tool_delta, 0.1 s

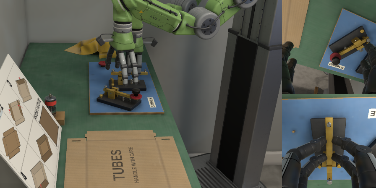R 1 628 1525, 0 100 0, 13 0 -99, 6, tips 18 -10 146, 18 12 147, -18 11 146, -18 -11 146. L -39 539 1290, 0 100 0, -45 0 89, 126, tips 18 74 147, 18 -74 147, -18 -74 147, -18 74 147. Base. Camera 705, 2 43 90, 100 -5 0

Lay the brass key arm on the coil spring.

R501499506500500500494t500522488i500468481m500470483r500529483 L500500500 B500500500
